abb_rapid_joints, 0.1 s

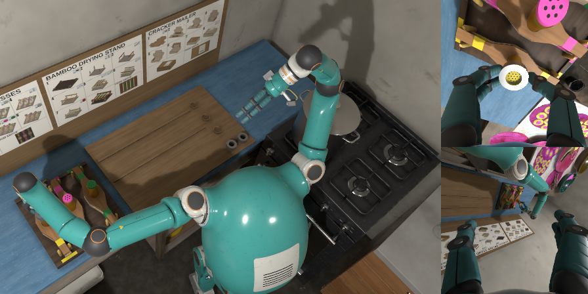R joints 168 53 -50 80 -37 92 154, 181 35 636, 0 67 -75, -64 57 51, 126, tips 0 -75 146, 12 74 147, -12 74 147. L joints 137 130 -112 76 -84 94 -166, 283 713 144, 2 0 -100, -74 -67 -1, 39, tips 0 28 145, 12 -27 146, -12 -28 146. Torso joints 400. Base. Camera -459 524 1600, 46 -31 -83, -37 -92 13
T_ROB_R: MoveAbsJ [168.5,52.9,-50.3,79.8,-36.6,92.5,154.2], vmax, fine, tool0;
T_ROB_R: g_MoveTo 126.1;
T_ROB_R: Set_thumb [0.0,-74.9,145.6];
T_ROB_R: Set_index [11.5,73.7,146.7];
T_ROB_R: Set_middle [-11.5,73.7,146.7];
T_ROB_L: MoveAbsJ [136.5,130.1,-112.1,75.9,-83.8,93.8,-165.5], vmax, fine, tool0;
T_ROB_L: g_MoveTo 38.5;
T_ROB_L: Set_thumb [0.0,28.3,144.9];
T_ROB_L: Set_index [11.5,-27.1,145.8];
T_ROB_L: Set_middle [-11.5,-27.5,145.9];
Set_torso [400.3];
Set_base [0.0,0.0,0.0];

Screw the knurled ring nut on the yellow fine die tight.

T_ROB_R: MoveAbsJ [168.5,52.9,-50.4,79.7,-36.6,92.5,154.2], vmax, fine, tool0;
T_ROB_R: Set_index [11.5,73.6,146.8];
T_ROB_R: Set_middle [-11.5,73.6,146.8];
T_ROB_L: MoveAbsJ [136.3,129.8,-111.7,75.5,-83.8,94.1,-165.6], vmax, fine, tool0;
T_ROB_L: g_MoveTo 25.3;
T_ROB_L: Set_thumb [0.0,27.3,144.9];
T_ROB_L: Set_index [11.5,-26.1,145.9];
T_ROB_L: Set_middle [-11.5,-26.5,145.9];
